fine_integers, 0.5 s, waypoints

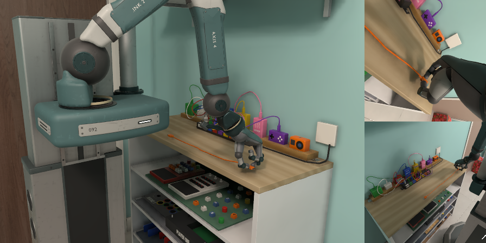R 236 418 14, 22 -3 -98, 12 99 0, 2, tips 18 34 106, 19 58 108, 7 45 64. Base. Camera 817 -266 376, -78 58 -24, 59 81 1
23636,41771,1392,1708,29135,-224,226,1807,3399,10612,1871,5752,10770,667,4498,6445,0,0,0

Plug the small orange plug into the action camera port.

20015,50303,4292,2223,30217,142,66,1862,3787,10428,1937,5368,10574,670,4482,6395,85,0,-2
